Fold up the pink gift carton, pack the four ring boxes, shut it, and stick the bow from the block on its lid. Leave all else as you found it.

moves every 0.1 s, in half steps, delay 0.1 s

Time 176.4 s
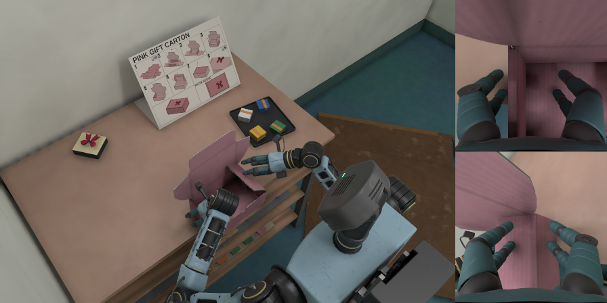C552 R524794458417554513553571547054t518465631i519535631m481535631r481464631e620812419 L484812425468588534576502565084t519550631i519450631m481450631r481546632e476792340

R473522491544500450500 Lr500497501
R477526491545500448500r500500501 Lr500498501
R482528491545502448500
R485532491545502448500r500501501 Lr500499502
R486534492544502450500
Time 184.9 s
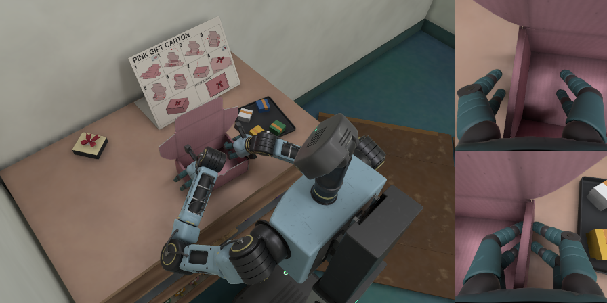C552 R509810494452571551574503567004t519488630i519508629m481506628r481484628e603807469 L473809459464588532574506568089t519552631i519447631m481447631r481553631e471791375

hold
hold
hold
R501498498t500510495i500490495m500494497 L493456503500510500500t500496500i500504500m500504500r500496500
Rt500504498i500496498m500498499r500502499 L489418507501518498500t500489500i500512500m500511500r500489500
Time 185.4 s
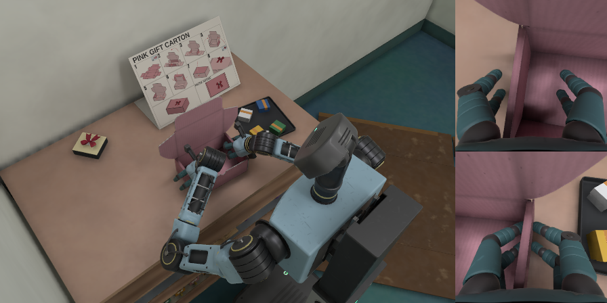C552 R508810494452572551574503567004t519488630i519508629m481506628r481484628e602807469 L473809459464588531574506567089t519552631i519447631m481447631r481553631e471791375

Rt500499500i500501500m500501500r500499500 L490402513501522498500r500489500
R501492498497502498500t500497500i500503500m500503500r500497500 L499412513499526497500t499500500i500501500m500501500r500499500
R504454489486514485500t500495500i500505500m500505500r500495500 L519440519499538497500t500492500i500513500m500513500r500487500
R498412476473520475500t500483501i500520502m500522502r500482502e378458532 L537466524499552495500t500497500i500503500m500504500r500496500e492480514
R484396465474510477500t500478500i500525502m500526502r500479502e401382625 L546488525499556495500t500489499i500516499m500515499r500484499
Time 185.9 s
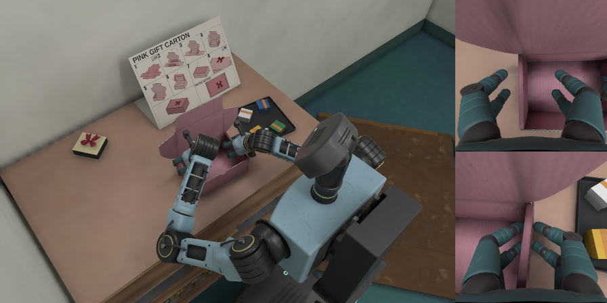C552 R509807494457575550577502564012t519484630i519512629m481510628r481481628e600806469 L473793463472589537585505552067t519542632i519459632m481459632r481541632e468785380

R505424480475510476500t500483501i500521502m500523502r500484502e466322680 L545498522501552494500t500500499i500501499m500501499r500499499
R526452499478508478500r500494501e507330658 L544502520503546495500t500501500i500498500m500498500r500502500
R538466514478510482500e516382594 L544504520502542497500i500494500r500506500
R532464510478502489500i500503500m500503500 L544504520504542498500m500496500
R534464518481476508500r500500501 L543510521505546496500
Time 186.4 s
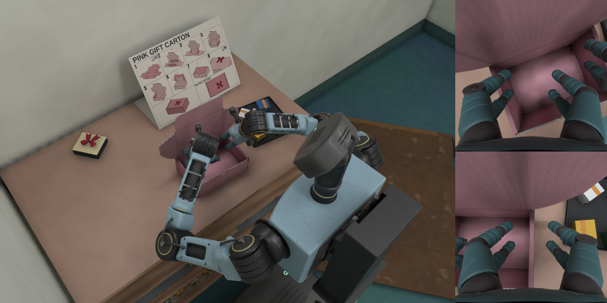C552 R510794491470587539581501559054t519464631i519535631m481534631r481464631e590782493 L482793468489589544598502520062t519540631i519461631m481461631r481539631e468784381

R546468532482450529500 L542520523507548497500
R562472549486430550500e702504498 L533542520507538497500
R573474558491420562500e733492474 L519564516
R565474562497420571500e719478454 L501582510
R549476567504424575500e671480444 L490592505
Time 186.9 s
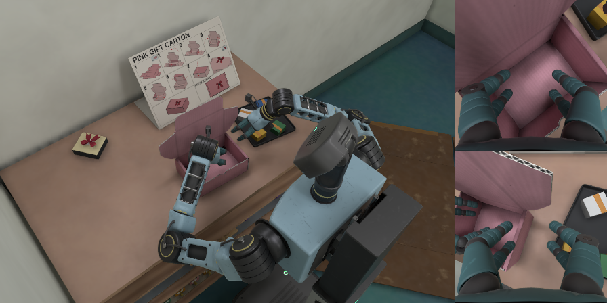C552 R520789498440579511550526583056t519464631i519536631m481535631r481464632e616779495 L488800472502588548600500495063t519540631i519460631m481460631r481540631e469786380

R522480576508430580500e594514445 L487582502
R499488591511436586500 L491564499
R484498600513440592500 L496538500
R471504602514446593500
R448506597511460574500
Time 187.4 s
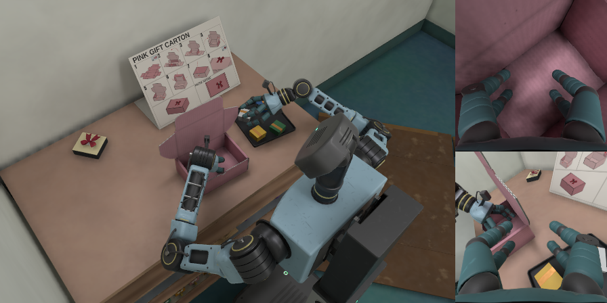C552 R522785514410537476487532594056t519464631i519536631m481535631r481464632e633784486 L487812473503587549600500495063t519540631i519460631m481460631r481540631e471790376

R428504589507476551500
R434502563
Lr500501501
R479502511 Lm500500501
hold
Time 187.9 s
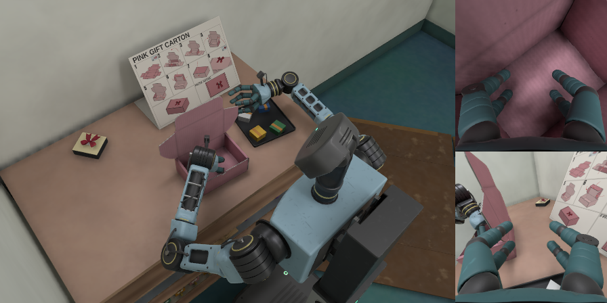C552 R512785528408511463466521592056t519464631i519536631m481535631r481464632e610791488 L487812473503587549600500495063t519540631i519460631m481460630r481540630e471790376

hold
Lr500501502
Lm500500502
hold
R488500488 L499518497
R468500467 L499520497
R462500442502498501500 L498522499
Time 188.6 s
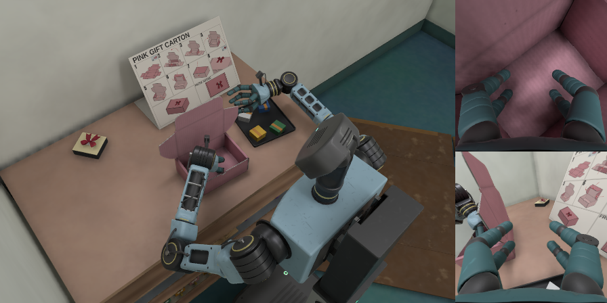C552 R511785528408512464467521592056t519464631i519536631m481535631r481464632e609791488 L487812473503587549600500495063t519540631i519460631m481460631r481540631e471790376

R484500422502494501500
R507500415500490500500
R521500419500486500500
R514498427502482501500r500498499
R498496438508478502500
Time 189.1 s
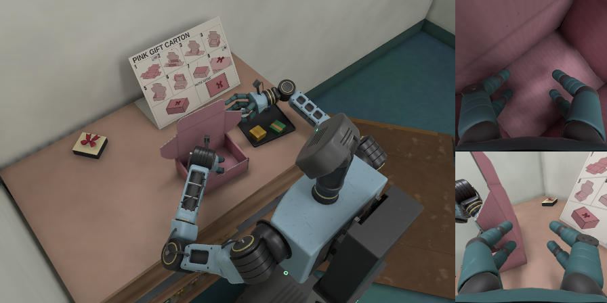C552 R509785514409512460463521591056t519464631i519536631m481535631r481467631e613795484 L487812473502587549600500495063t519540631i519460631m481460632r481540631e471790376

R481494446513476506500r500494500 Lm500499500
R465494453516474508500r500492500
R453492458519476511500r500492500 Lr500501500
R444492462522480513500t500498500r500496500 L498522499500500500500
R445492467522486513500r500500501
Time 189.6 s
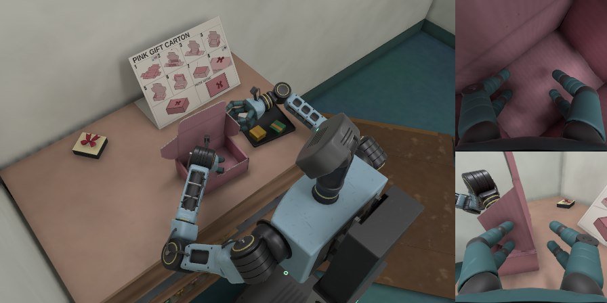C552 R506784503416512447448511585054t519466631i519536631m481535631r481463631e609795484 L487812473503587548600500494063t519540631i519460631m481460631r481539631e471790376

R462494477t500497500 Lr500502501
Rr500502500 Lm500500501
hold
R495500497
hold
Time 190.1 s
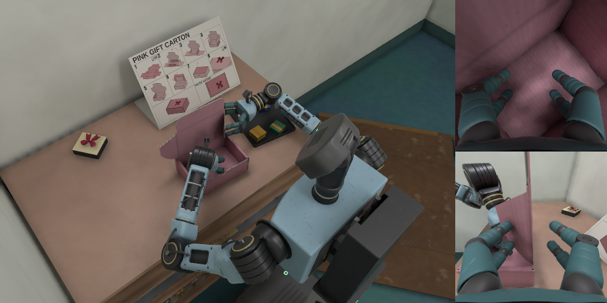C552 R500783499419512443443500582056t519463631i519536631m481535631r481463631e603795485 L487812473503587548600500495063t519540631i519460631m481460631r481540631e471790376

hold
hold
R487500490500500500500i500489500m500489500r500511500 Lm500499501
R477500484500498500500i500488500m500488500r500512500
R473500479i500488500m500488500r500512500
R474500482i500488500m500488500r500499500
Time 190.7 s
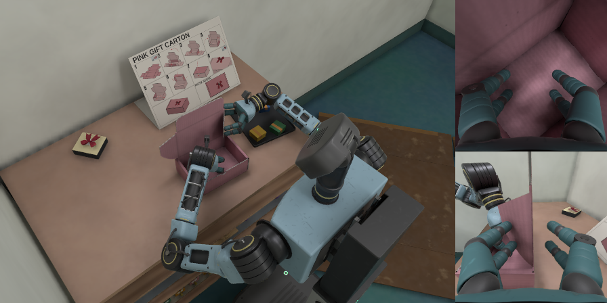C552 R499783498419512443442500582051t519463631i519530631m481529631r481470631e602795484 L487812473503587548600500495063t519540631i519460631m481460631r481540631e471790376

R477502484i500488500m500489500
R482500487t500507499i500493498m500494498r500508498
R486500489
R489500491t500508499i500497498m500497498r500514498
R492500493t500506500i500496499m500496499r500511499 Lr500501502
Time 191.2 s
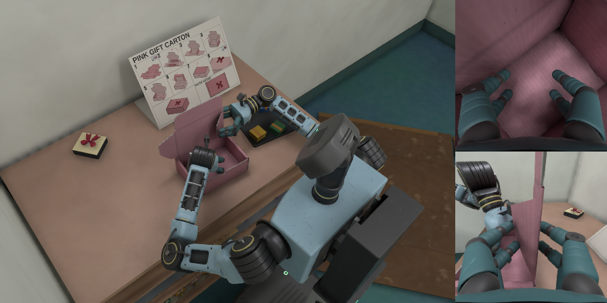C552 R495783495419513442442500581033t519467630i519517630m481517630r481475630e599795484 L487812473503587548600500495063t519540631i519460631m481460631r481540631e471790376

R494500494t500505500i500494499m500495499r500510499 Lm500499502
Rt500506500i500492498m500493499r500510498
R498500496t500506499i500491498m500492498r500511497
R499500497t500507499i500491497m500490497r500512496
Rt500507499i500490497m500489497r500513496
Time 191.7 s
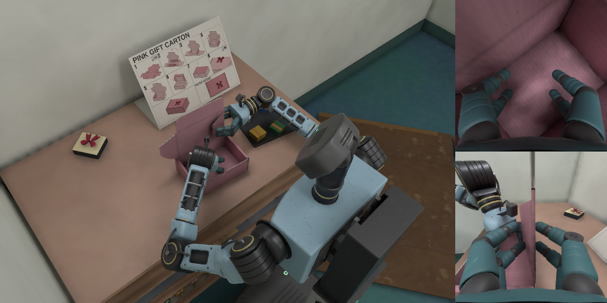C552 R494783494419512442442500581019t519476630i519511629m481512629r481485630e599796483 L487812473503587548600500494063t519540631i519460631m481460632r481540632e471790376

Rt500507499i500490497m500489497r500513496
Rt500507499i500490497m500488496r500513496 Lm500498500r500501500
Rt500505498i500491496m500487495r500515494
Rt500505498i500490495m500486494r500516493
Rt500505498i500488494m500485493r500517492
Rt500506498i500487493m500484492r500518491 Lm500498501
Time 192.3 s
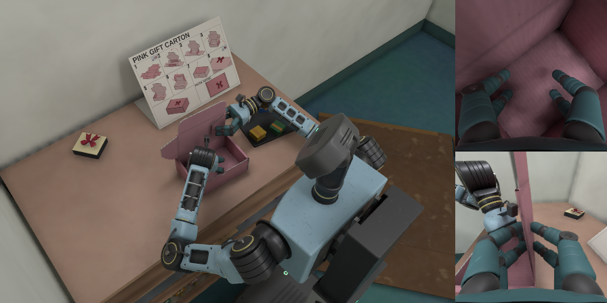C552 R494783494419513442442500581005t519484629i519505628m481508629r481489630e599796483 L487812473503587549600500495063t519540631i519460631m481460631r481540631e471790376

Ri500486492m500483491r500520490
Rt500507497i500486492m500482490r500521489
Rt500508497i500485491m500481489r500522488
Ri500484491m500480489 Lm500497501
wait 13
Rt500504499i500492496m500490495r500512495
Rt500499500i500499500m500499500r500499500 Lm500496501
Rt500498500i500502500m500502500r500498500
Rt500496500i500504500m500504500r500496500
Rt500489501i500518501m500516501r500486500
Rt500480502i500529502m500526501r500477501
Rt500484502i500532501r500475500
Rt500493501i500518501m500514501r500479499
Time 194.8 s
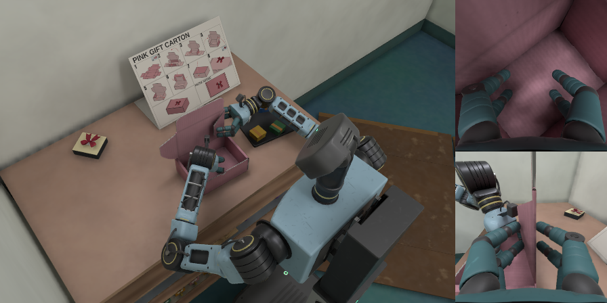C552 R494783494419512442442500581029t519473630i519519630m481521630r481477630e599796483 L487812473503587549600500495063t519540631i519460631m481460631r481540631e471790376

Ri500506500m500505500r500489499
Ri500498500r500501500 Lr500502501
R509502505r500506501
R526502518t500501500r500507501
R544502531i500499501
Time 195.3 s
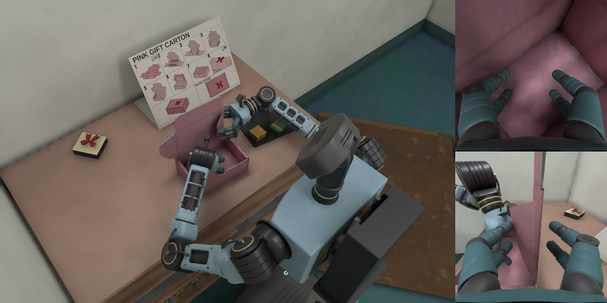C552 R494783494419512442442500581053t519465631i519535630m481534631r481461630e599796483 L487812473503587549600500495063t519540631i519460631m481460631r481540631e471790376

R553502539
R557502541t500501500 Lm500496500
R556502543
R556506547487510494500e544494505
R549512555468528483500
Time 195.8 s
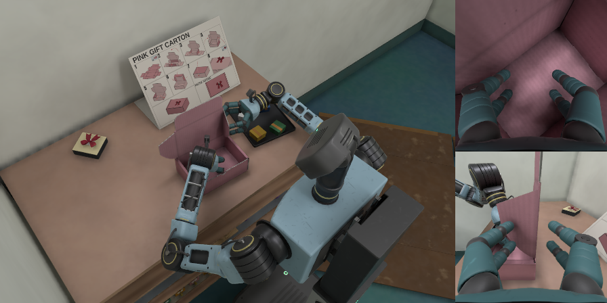C552 R505783501419512443442500582052t519466631i519534631m481534631r481466631e605795485 L487812473503587549600500494063t519540631i519460631m481460631r481540631e471790376

R540512550461534479500
R523510532473526484500
R510506515486514492500
R501504505495506497500 Lm500497501
hold
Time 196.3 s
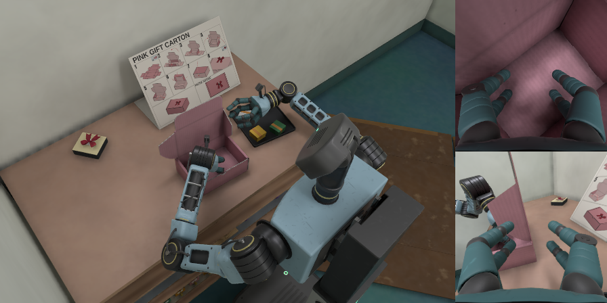C552 R512785510412511454457520588052t519466631i519534631m481534631r481466631e614795484 L487812473503587548600500494063t519540631i519460631m481460631r481540631e471790376

Lr500503501
R498500499
L501520494500494500500
L509520485500482500500
L514518476500470500500
L520518470500464500500m500499501
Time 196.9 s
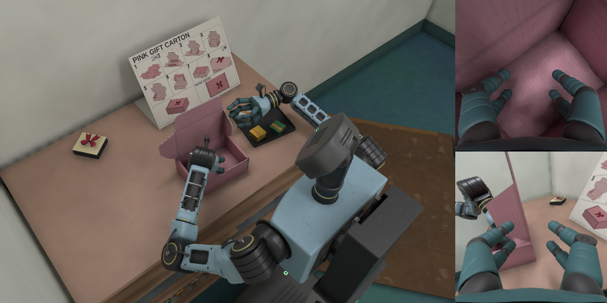C552 R512785510411511455458521588052t519466631i519534631m481534631r481466631e615795484 L487812472502587549600500497063t519540631i519460631m481458631r481539631e471791376

L518518474500468500500r500505501
L513518482m500501501
L504518493499492502500m500502501r500506501
L499518502498504499500m500503501
L494518506498510499500m500504501r500507501
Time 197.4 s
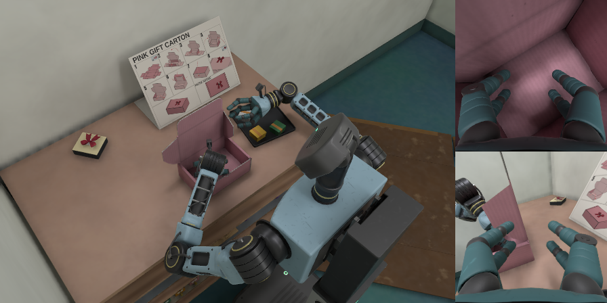C552 R512785510411511455458521588052t519466631i519534631m481534631r481466631e615795484 L490812469493587549599500514063t519540631i519460631m481456631r481538631e473793374

L494518506500508500500m500504501
Lm500504501
Lr500505500
L501518503m500503501
Lm500503500
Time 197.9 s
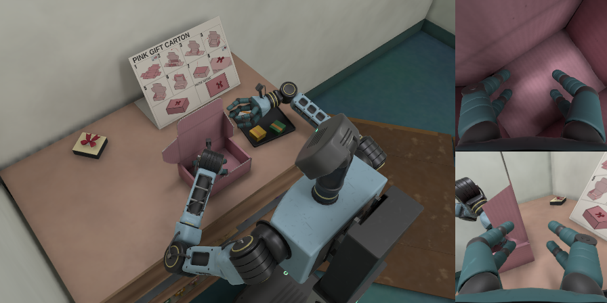C552 R512785510411511455458520588052t519466631i519534631m481534631r481466631e615795483 L489812469495587548599500510063t519540631i519460631m481460631r481541631e473793375

hold
Rt500495500i500505499m500505500r500495500 L506492501500504500500t500503500i500497500m500499500r500507500
L513448498500506500500
R512500477502506492500t500495500i500505500 L520410491503508499500i500497500m500498501e485474526
R533500433509518477500i500502500 L524392479509508501500m500498500r500499500e481470519
R553500392516530465500 L529404456522506502500m500498500r500497500
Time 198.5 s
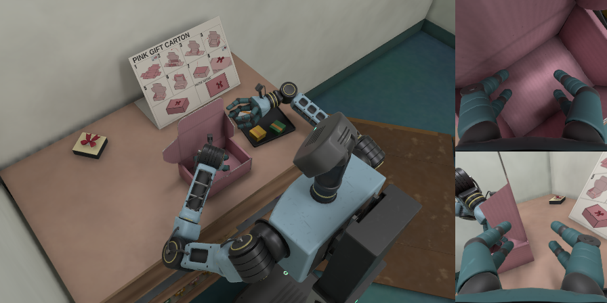C552 R512786509411514457460521589061t519462631i519539631m481539631r481462631e616795483 L491804469497587549600500507069t519543631i519458631m481459632r481547631e472791377

R563498365519536460500 L533428429541504501500r500496500
R558496357517528461500 L529448410545508495500
R549496361510512464500 L512464402531520484500r500498500
R525500377502498462500 L484476399524534472500
R497506400498492457500 L452484394528544465500
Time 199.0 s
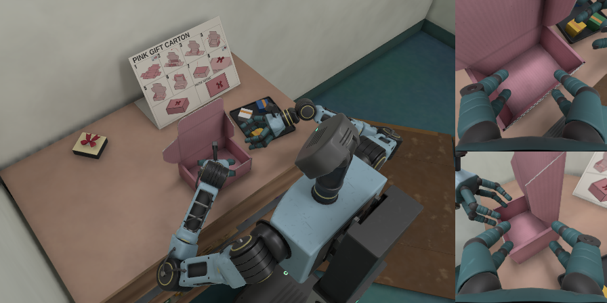C552 R523786485412541476483519597062t519461631i519539631m481539631r481461631e642785479 L495791455504574567600495499069t519543631i519457631m481457631r481544631e469792363

R462510412501502447500e396506564 L431488393538540467500
R428512417514522434500e309536569 L422486401544526477500e544462302
R409512426529542440500e265538557 L415486428544512489500
R405510445542556462500 L406488462539500498500
R406512474539550477500 L390490497535500496500
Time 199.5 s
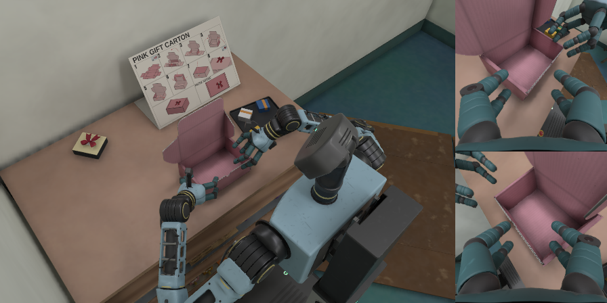C552 R513791468432573488500516599062t519461631i519539631m481539631r481461631e621786490 L483788437531553579595482475069t519543631i519457631m481457631r481543631e473787325

R405520506525532473500 L374492522532510489500
R414536527509516466500 L365492542533520485500
R429554537500506465500 L361492556533528480500
R452574534498502473500 L364492567534530478500
R475594529 L372494577534530478500
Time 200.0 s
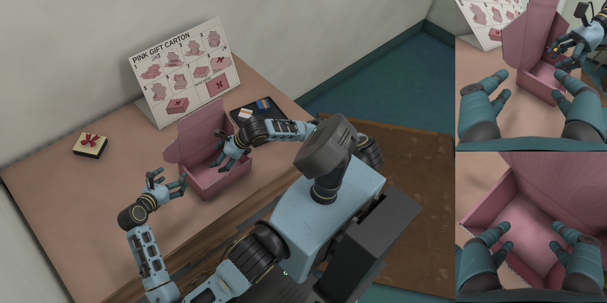C552 R496797470449585510520500598062t519461631i519539631m481539631r481461631e589786490 L457786443544531584590480461069t519543631i519457631m481457631r481543631e473792333

R492598521 L387494591529526483500
R501584514 L406494607521518489500
R505560508 L435494596512510496500
L465496565
L488498532500500500500
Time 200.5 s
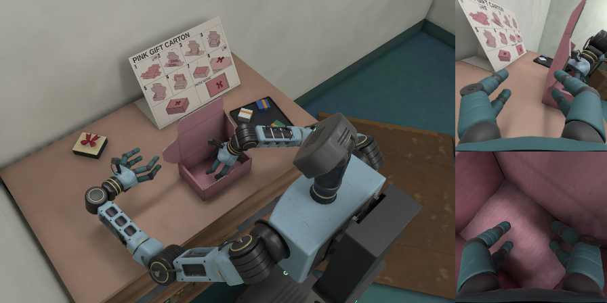C552 R494812474452587509520500598062t519461631i519539631m481539630r481461630e589789488 L436785461559511580580479444069t519543631i519457631m481457631r481543631e464785367

Rm500500501
Rr500500501
hold
hold
R502520501m500500502r500500502 L527500521499500502500t500496500i500505500m500504500r500495500
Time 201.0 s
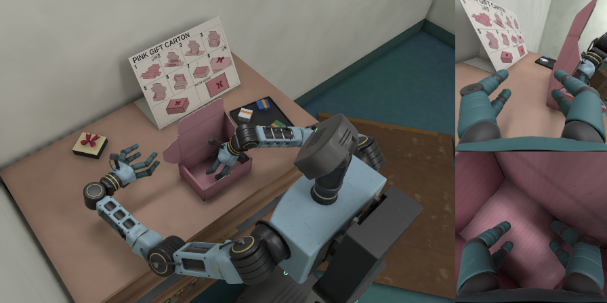C552 R494812473452587510520500598062t519461631i519539631m481539630r481461630e590789488 L435785463558512580581479445069t519543631i519457631m481457631r481543631e463782372

L553500536499502502500
L573500518499506502500t500496500i500505500m500504500
L578500486500510500500t500496500i500504500m500504500r500495500
L576500464500514500500i500505500m500505500r500495500
Rm500500501 L569500460500518500500t500489499i500516498m500516498r500485498
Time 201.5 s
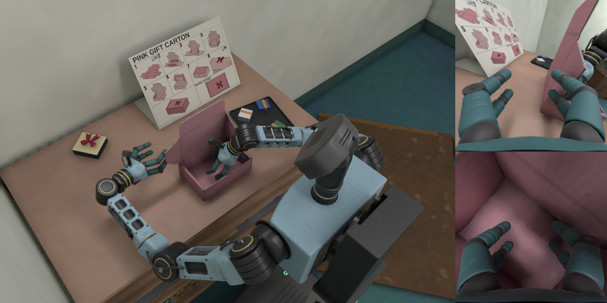C552 R494812473452587510520500598062t519461631i519539631m481539631r481461631e589789488 L446785465561513579579480442059t519538631i519462631m481461631r481536631e466787370

L563498477502522504500t500482496i500527494m500527494r500476494
L559496496508524507500t500501500i500498500m500499500r500506500
L556494515512524512500r500515502
L554492530517524515500t500513502r500524503
L554492542519522519500t500508501r500519502
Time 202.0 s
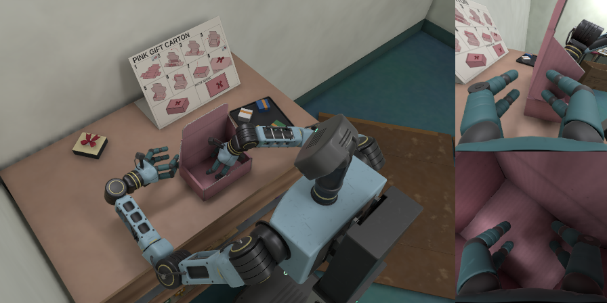C552 R494812473453588510520500598062t519461631i519539631m481539631r481461631e589789488 L458785462571513569571486431046t519532631i519470631m481469631r481529630e468791367

L551490547519518519500t500507500r500511500
Rr500499501 L538492537515512514500r500499500
Lt500504500r500495500
Lr500494500
Lt500500501
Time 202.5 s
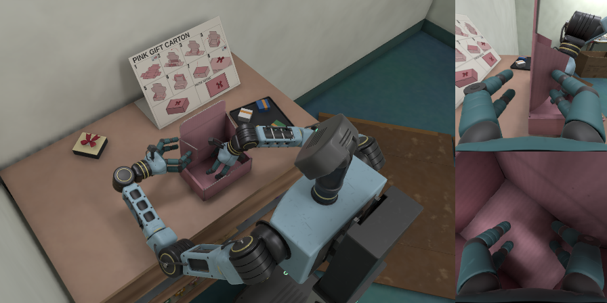C552 R494812473453587510520500598062t519461631i519539631m481539631r481461631e589789488 L465783468577512563564499423058t518539631i519464631m481465631r481539631e470789374

Rm500499500r500499501
Lt500499501
Lt500499500
Lt500498500
Rm500499501r500499501
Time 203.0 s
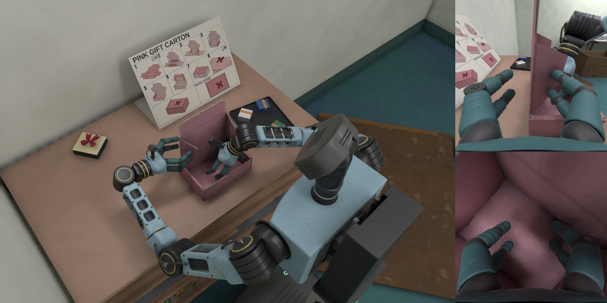C552 R494812473452587509520500598062t519461631i519539631m481539631r481461631e589789488 L465783468577512563564500423057t518538632i519464631m481465631r481537631e470789375

L504502505t500501500i500507500m500507500r500493500
L519502511i500512500m500512500r500488500
L531502519i500512500m500512500r500488500
L533500522i500512500m500512500r500488500
L527500521i500512500m500513500r500503500
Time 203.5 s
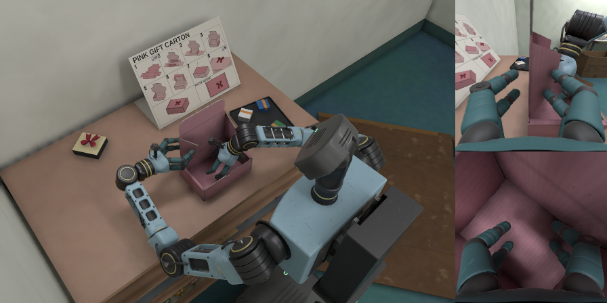C552 R494812473452587509520500598062t519461631i519539631m481539631r481461631e589789488 L468783470577513563564500423048t519539631i519474631m481474631r481527631e470790375

L522500518t500495499i500505498m500506498r500495498
L518500513t500494499i500504498m500505497r500494498
L514500511t500492499i500504498m500504497r500489498
L512500507t500494500i500505499m500505499r500490499
L509500505t500494500i500506499m500506499r500492499
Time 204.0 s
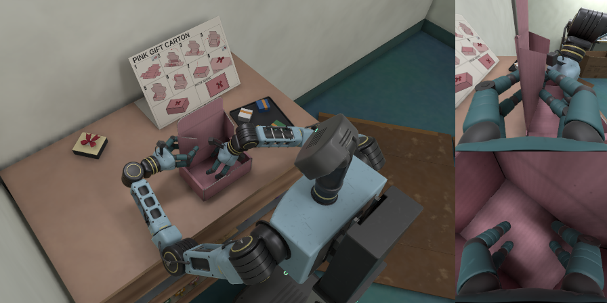C552 R494812473452587509520500598062t519461631i519539631m481539631r481461631e589789488 L472783472576513563564500423033t519532630i519483629m481484629r481520629e472791376

Rr500498501 L507500504t500494499i500507498m500507498r500491498
Lt500493499i500509498m500509498r500490498
L504500500t500493498i500509497m500510497r500489497
R502522501m500499501 Lt500493499i500509498m500511497r500488497
Rr500499501 Lt500493499i500509497m500511496r500488496
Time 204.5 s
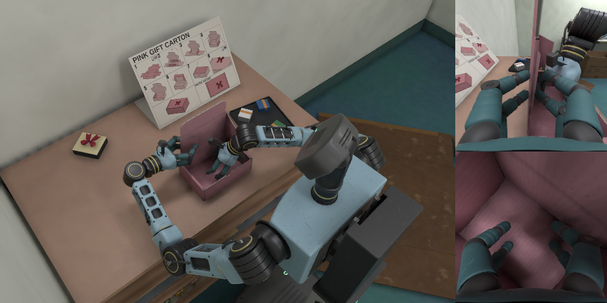C552 R494812473452587509520500598062t519461631i519539631m481539631r481461631e589789488 L473783473576513563564500423014t519523629i519492627m481491628r481512629e472792376

Lt500494499i500509497m500512496r500487495
Lt500495499i500509496m500513495r500486494
Li500509496m500514494r500484493
Lt500496498i500510495m500515493r500483492
Lt500495498i500511494m500516492r500482491
Lt500494498i500512494m500517492r500481491
Li500513493m500518491r500480490
Rm500500501 Lt500493498i500514492m500519490r500478489
Lt500492497i500515491m500520488r500477488
Lm500521488r500476488
Lt500491497i500516490m500522487r500476487
hold
hold
hold
hold
hold
Rr500500501
Lt500492497
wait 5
Rm500501501 Lt500494498i500512494m500516492r500482492
Lt500498499i500503498m500505498r500495498
Lt500501500i500499500m500499500r500501500
Lt500503500i500497500m500497500r500503500
Lt500506500i500493500m500494500r500507500
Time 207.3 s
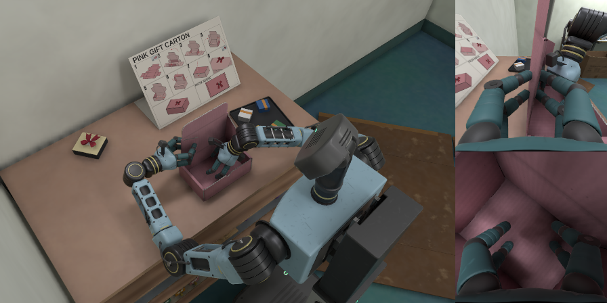C552 R494812473452587509520500598062t519461631i519539631m481539631r481461631e589789488 L473783473576513563564500423007t518518628i519494628m481491629r481513630e472792376

Lt500520502i500473502m500475501r500522501
Lt500518502i500467502m500471501r500525500
Lt500512502i500470501m500478501r500524499
Lt500501501i500488501m500491501r500517499
Li500499501m500500501r500503501
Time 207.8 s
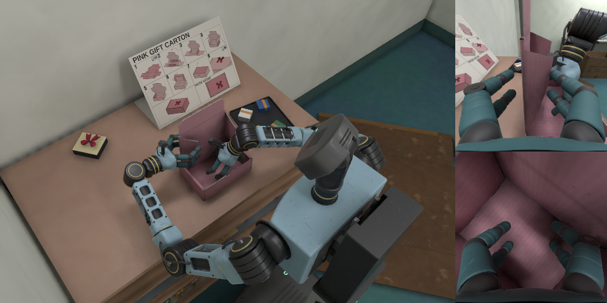C552 R494812473452587510520500598062t519461631i519539631m481539631r481461631e589789488 L473783473576512563564500423057t518536631i519463630m481465630r481538630e472792376

Lt500497500i500504501r500495501
Lt500498500r500492501
L497500498
L480500486
L463500473r500498500
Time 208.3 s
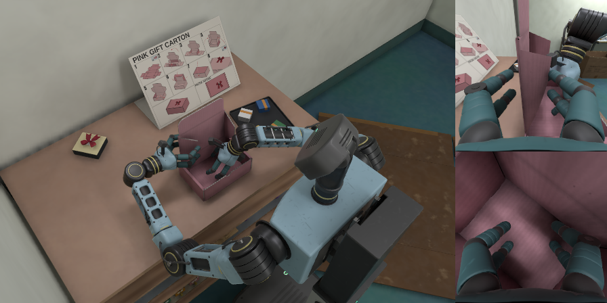C552 R494812473452587510520500598062t519461631i519539631m481539631r481461631e589789488 L473783472576512563564500423052t518534631i519465631m481466631r481536631e472792376

L450500463
L446500458e477484479
L444500457500502500500
L441502458495498497500
L436508464483480482500t500501500
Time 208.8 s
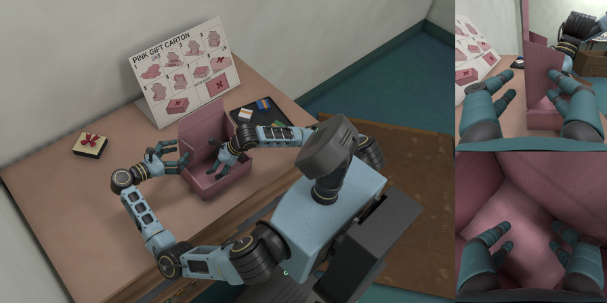C552 R494812473452587510520500598062t519461631i519539631m481539631r481461631e589789488 L463783465577512563564500423051t518533631i519466631m481466631r481534631e469790372

L435514472468466471500
L452512483472468474500
hold
Rr500499501
hold
